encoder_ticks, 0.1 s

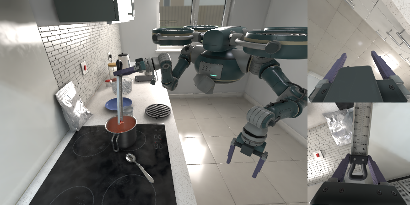R joints 49 0 -17 98 -46 -92 58, 511 -281 336, 70 -67 -24, 70 59 39, 53. L joints 62 47 -60 75 70 -93 23, 397 295 63, 0 0 -100, 0 -100 0, 80. Torso joints 657. Camera 907 330 565, -63 -61 -48, -68 73 -2
2608,2051,1856,3168,1524,1002,2706,53,2749,2583,1362,2905,2841,993,2308,80,657

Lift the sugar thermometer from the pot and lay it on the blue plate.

2562,2067,1893,3273,1542,1005,2721,43,2749,2583,1361,2905,2841,994,2308,80,657
